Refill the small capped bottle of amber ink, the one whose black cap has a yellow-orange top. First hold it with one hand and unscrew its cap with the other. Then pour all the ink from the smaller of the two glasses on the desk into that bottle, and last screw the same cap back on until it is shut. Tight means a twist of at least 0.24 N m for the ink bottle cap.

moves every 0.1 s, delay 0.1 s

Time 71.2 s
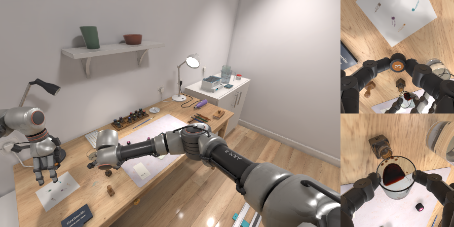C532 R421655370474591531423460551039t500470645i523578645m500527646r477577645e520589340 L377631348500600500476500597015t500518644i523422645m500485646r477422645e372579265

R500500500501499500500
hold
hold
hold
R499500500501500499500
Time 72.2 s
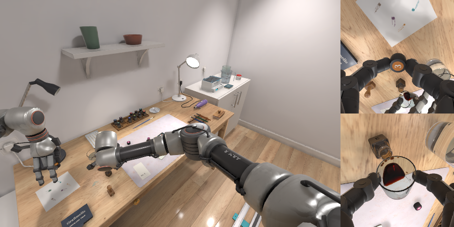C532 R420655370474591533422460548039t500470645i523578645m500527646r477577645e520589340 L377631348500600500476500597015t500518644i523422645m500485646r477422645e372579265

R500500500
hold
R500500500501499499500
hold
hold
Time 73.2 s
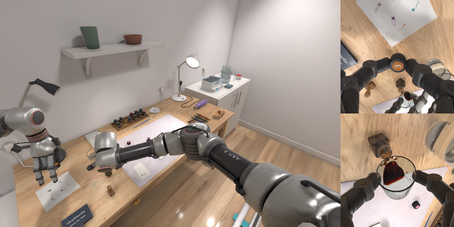C532 R420655370475590535422460547039t500470645i523578645m500527646r477577645e519589340 L377631348500600500476500597015t500518644i523422645m500485646r477422645e372579265

hold
hold
R500500500501500499500
hold
hold
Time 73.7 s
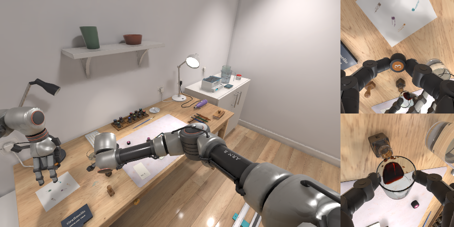C532 R420655370475590536421459546039t500470645i523578645m500527646r477577645e519589340 L377631348500600500476500597015t500518644i523422645m500485646r477422645e372579265

hold
R499499500501499500500
hold
R500500499
hold
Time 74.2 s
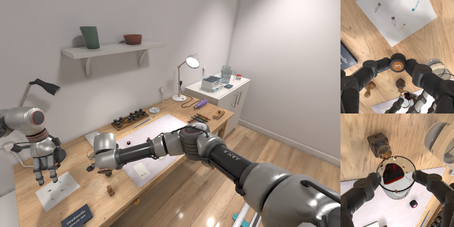C532 R420654370475589537420459545039t500470645i523578645m500527646r477577645e519589340 L377631348500600500476500597015t500518644i523422645m500485646r477422645e372579265

R500500500501500499500
hold
hold
R500500500501499500500
hold
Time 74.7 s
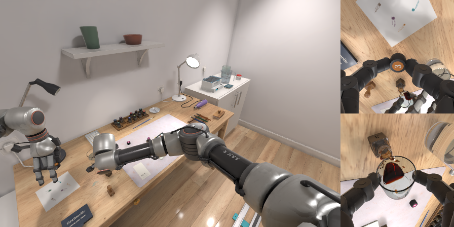C532 R420654370475589538420459544039t500470645i523578645m500527646r477577645e519589340 L377631348500600500476500597015t500518644i523422645m500485646r477422645e372579265

hold
hold
R500499499501500499500
hold
hold
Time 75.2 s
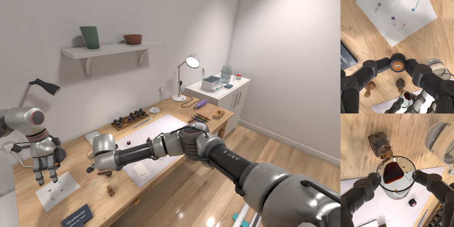C532 R420654370476589539419459543039t500470645i523578645m500527646r477577645e519589339 L377631348500600500476500597015t500518644i523422645m500485646r477422645e372579265

R500500500500499500500
R500500500501499500500
hold
hold
hold
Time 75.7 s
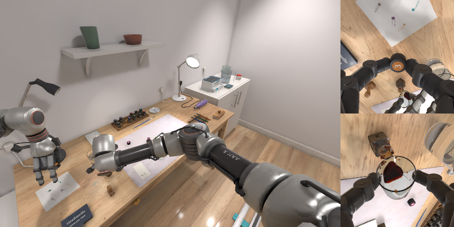C532 R420654370476589540419459542039t500470645i523578645m500527646r477577645e519589340 L377631348500600500476500597015t500518644i523422645m500485646r477422645e372579265

hold
hold
R499500500501499499500
hold
R500499500501500500500
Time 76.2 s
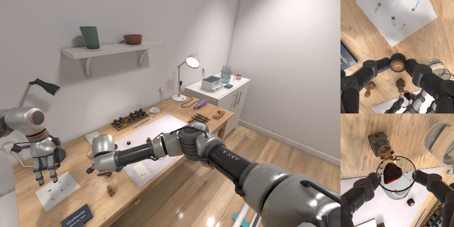C532 R420654370476588540418459541039t500470645i523578645m500527646r477577645e518589339 L377631348500600500476500597015t500518644i523422645m500485646r477422645e372579265

R500499500501500500500
R500500500
hold
R500500499501500500500
hold
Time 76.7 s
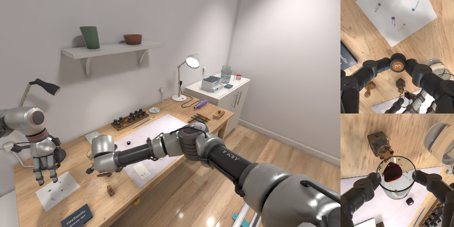C532 R420654370476588541418459540039t500470645i523578645m500527646r477577645e518589339 L377631348500600500476500597015t500518644i523422645m500485646r477422645e372579265

R500500500501499499500
hold
hold
R500500500501500500500
hold
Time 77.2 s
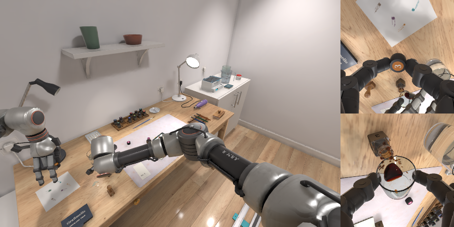C532 R420654370476588542417459539039t500470645i523578645m500527646r477577645e518589339 L377631348500600500476500597015t500518644i523422645m500485646r477422645e372579265

hold
R500499499501499500500
hold
hold
R500500500501500499500
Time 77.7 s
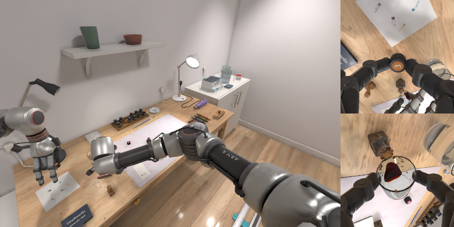C532 R420654370476587543417458537039t500470645i523578645m500527646r477577645e518589339 L377631348500600500476500597015t500518644i523422645m500485646r477422645e372579265

hold
R499500500501499500500
R500499500501499500500
R500500500e499495501
R500500500501500499500e498496500
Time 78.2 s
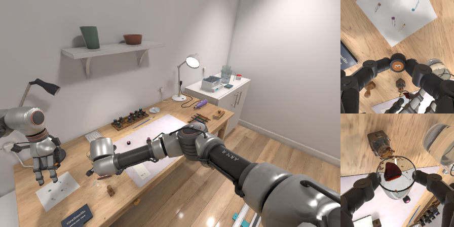C532 R420654370476586544416459536039t500470645i523578645m500527646r477577645e518589339 L377631348500600500476500597015t500518644i523422645m500485646r477422645e372579265

hold
hold
R500499500501499500500
hold
hold
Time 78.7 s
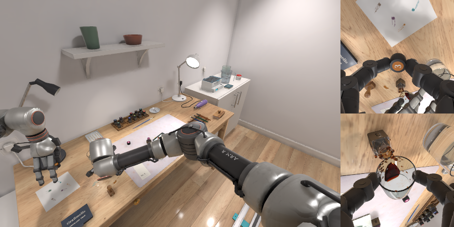C532 R420654370477586546416459535039t500470645i523578645m500527646r477577645e517588339 L377631348500600500476500597015t500518644i523422645m500485646r477422645e372579265

R499500499501500500500
hold
R500500500501499499500
hold
R500499500501499500500
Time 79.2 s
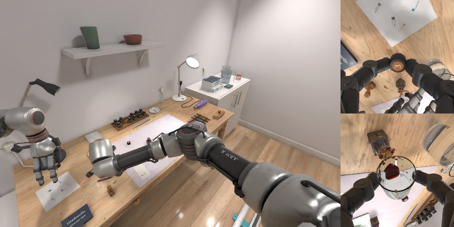C532 R420654370477585547415459533039t500470645i523578645m500527646r477577645e517588339 L377631348500600500476500597015t500518644i523422645m500485646r477422645e372579265

hold
R500500499501500499500
R500500499501500499500
R499500500501499500500
R500500500501499500500
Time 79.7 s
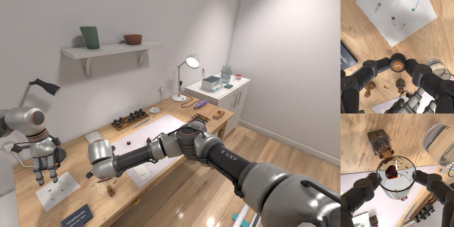C532 R419654369477585548415459532039t500470645i523578645m500527646r477577645e517588339 L377631348500600500476500597015t500518644i523422645m500485646r477422645e372579265

hold
R500500499501500499500
R499500499502500499500
R499499500502499500500
R500499500501499500500
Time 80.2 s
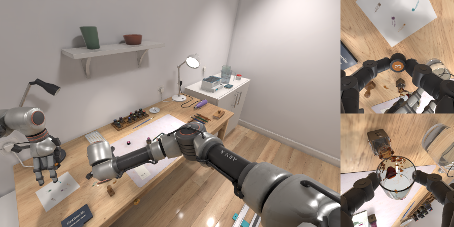C532 R419654369477584550414459530039t500470645i523578645m500527646r477577645e516588339 L377631348500600500476500597015t500518644i523422645m500485646r477422645e372579265

hold
R500500499501499500500
R499500499502499499500
hold
R500499500501500500500
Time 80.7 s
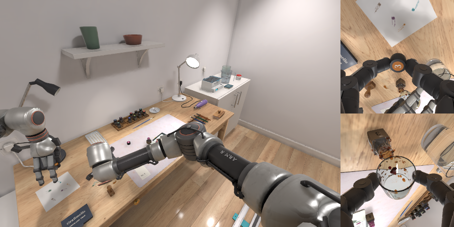C532 R419654369477583551413459528039t500470645i523578645m500527646r477577645e516588339 L377631348500600500476500597015t500518644i523422645m500485646r477422645e372579265

R500500500501499500500
R500500500502499500500
hold
R500500499501499499500
R500500499502499499500
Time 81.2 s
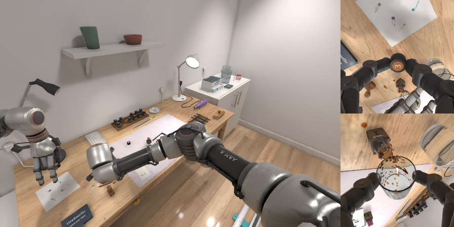C532 R419654369477582553413458526039t500470645i523578645m500527646r477577645e516588339 L377631348500600500476500597015t500518644i523422645m500485646r477422645e372579265

hold
R500500499502499499500
Lm500532482
R499499500502499500500
R499499500502499500500
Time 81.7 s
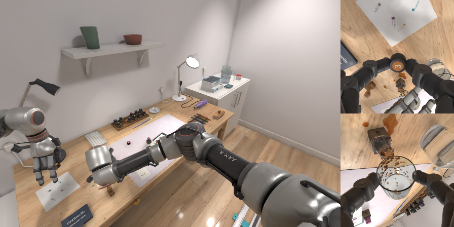C532 R419654369477580555412459523039t500470645i523578645m500527646r477577645e516588339 L377631348500600500476500597015t500518644i523422645m500485646r477422645e372579265

hold
hold
Lt500482493m500531482
hold
hold
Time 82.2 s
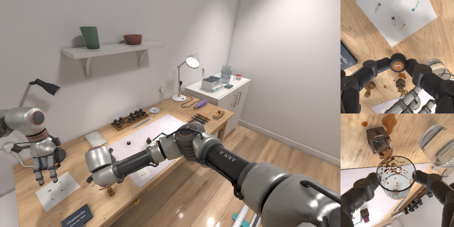C532 R419653369477579556412458522039t500470645i523578645m500527646r477577645e516588339 L377631348500600500476500597015t500518644i523422645m500486646r477422645e372579265

R500500500501499499500 Lt500481492
R500500499502499499500
R500499499503499500500
R500500499503499499500
R500500499502499499500
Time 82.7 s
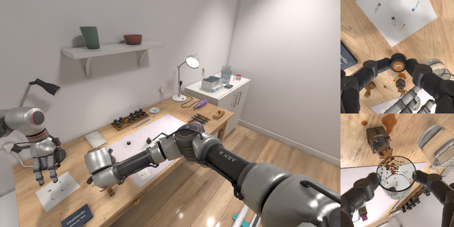C532 R419653369476578558411459519039t500470645i523578645m500527646r477577645e516588338 L377631348500600500476500597015t500519644i523422645m500486645r477422645e372579265

R499500499502499500500
R500499500503499500500
R500499500503498499500
R500500499
R499500499502499499500
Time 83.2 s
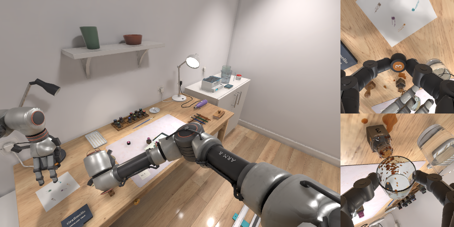C532 R419653368476575561410459515039t500470645i523578645m500527646r477577645e515589338 L377631348500600500476500597015t500519644i523422645m500486645r477422645e372579265

R499500499503499499500
R500500499503499500500
R500500499502499500500
R500500500502498499500
R500500499503498499500
